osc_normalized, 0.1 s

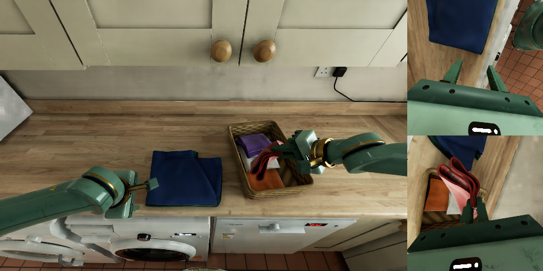R 434 -230 1169, 58 45 -67, 45 51 73, 9. L 327 205 1085, 37 0 -93, -93 0 -37, 57. Base. Head 0 46. Camera 99 0 1583, 70 0 -72, 0 -100 0

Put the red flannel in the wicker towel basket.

[0.056, 0.000, -0.013, -0.028, -0.026, 0.010, 0.90, 0.000, 0.000, 0.000, 0.000, 0.000, 0.000, -0.04, 0.000, 0.000, 0.000, 0.000, 0.000]
